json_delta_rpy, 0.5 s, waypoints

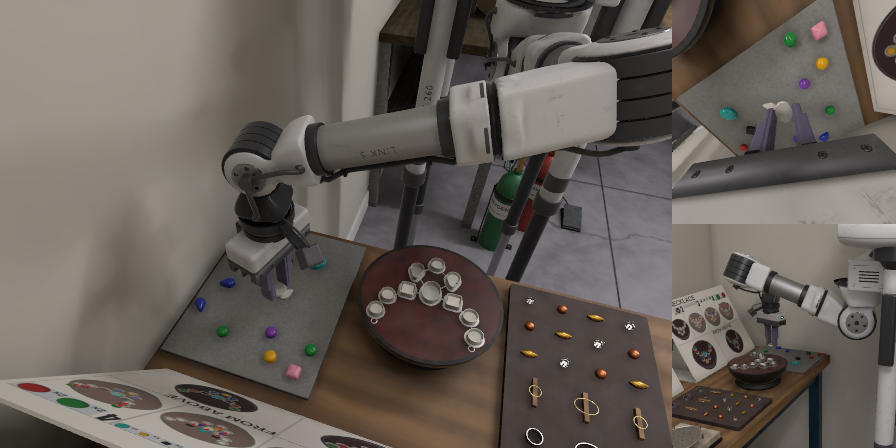R 653 -277 77, 1 0 -100, 96 -28 0, 23. Camera 994 -75 590, -67 -22 -71, -32 95 1

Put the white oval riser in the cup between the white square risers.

{"arm": {"position": {"x": -29.5, "y": 108.1, "z": 39.2}, "rotation": {"roll": 0.1, "pitch": 0.2, "yaw": -37.5}, "grip": 0.18}}
